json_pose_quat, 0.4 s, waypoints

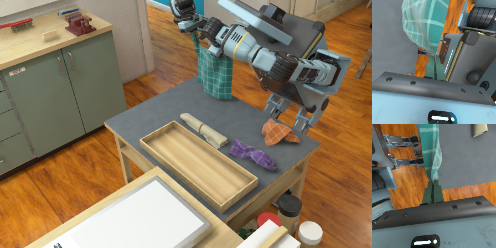R 361 -288 1106, -8 28 -96, 100 0 -8, 3. L 366 -74 1117, -55 -13 -82, -83 0 56, 2. Base. Camera 1425 945 1890, -48 -62 -62, -76 65 -6
{"right": {"position": [0.361, -0.288, 1.106], "rotation": [0.128, -0.705, -0.694, -0.071], "gripper": 0.003}, "left": {"position": [0.366, -0.074, 1.117], "rotation": [0.251, 0.687, -0.662, -0.161], "gripper": 0.002}, "base": [0.000, 0.000, 0.000]}

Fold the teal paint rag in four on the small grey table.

{"right": {"position": [0.359, -0.288, 1.107], "gripper": 0.005}, "left": {"position": [0.363, -0.074, 1.117], "rotation": [0.252, 0.687, -0.662, -0.164], "gripper": 0.004}}
